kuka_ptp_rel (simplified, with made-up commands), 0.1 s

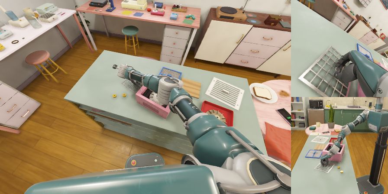R joints 63 -3 -85 42 29 -75 97, 680 29 20, 0 1 -100, 77 -64 0, 12, tips 15 31 124, 24 59 126, 6 57 125, -10 40 63, -21 39 56. Torso joints 760. Base. Head -5 58. Camera 123 -7 667, 53 -5 -85, -9 -100 0

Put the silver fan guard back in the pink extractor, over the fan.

PTP_REL {A1 0.08, A2 0.09, A3 0.07, A4 0.20, A5 0.02, A6 -0.15, A7 -0.04}
GRIP(0.0)
SET_little({little_x 0.1, little_y 1.0, little_z -0.8})
